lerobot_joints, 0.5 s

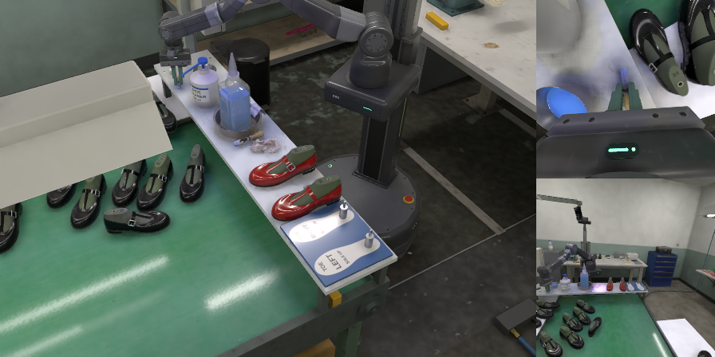R joints 56 71 38 8 71 -99, 430 -606 14, 11 9 -99, 64 -76 0, 9. Torso joints 497. Base. Camera 1737 716 1243, -59 -42 -69, -57 82 -1
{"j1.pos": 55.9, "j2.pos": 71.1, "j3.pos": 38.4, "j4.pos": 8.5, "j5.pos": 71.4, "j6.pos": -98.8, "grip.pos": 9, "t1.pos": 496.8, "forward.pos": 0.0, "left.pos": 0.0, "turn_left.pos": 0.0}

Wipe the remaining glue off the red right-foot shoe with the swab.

{"j1.pos": 56.0, "j2.pos": 69.8, "j3.pos": 38.2, "j4.pos": 8.4, "j5.pos": 72.9, "j6.pos": -98.7, "grip.pos": 0, "t1.pos": 496.9, "forward.pos": -0.1, "left.pos": -0.1, "turn_left.pos": 0.0}
